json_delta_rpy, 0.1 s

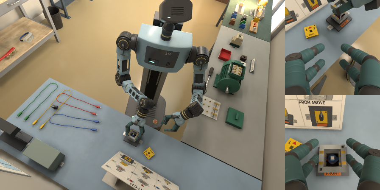R 534 -75 97, 69 -20 -70, -27 -96 1, 52, tips 19 -34 131, 19 34 131, -19 34 131, -19 -35 131. L 453 121 140, 33 -58 -75, -87 -49 0, 30, tips 19 23 131, 19 -23 131, -19 -23 131, -19 23 131. Base. Camera 869 -59 1119, -53 -1 -85, -17 98 10

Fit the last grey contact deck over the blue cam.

{"right": {"position": {"x": -0.2, "y": 0.0, "z": -1.5}, "grip": 0.47}}
